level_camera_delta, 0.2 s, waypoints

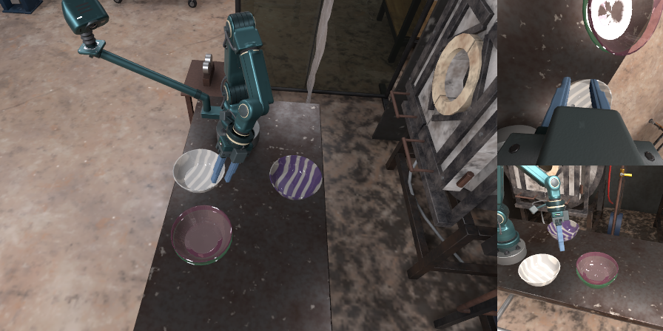R -66 723 492, -33 93 -18, -87 -37 -33, 30. Camera 1480, 1 80 59, 100 -1 0

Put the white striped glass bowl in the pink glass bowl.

R509506527496546500500
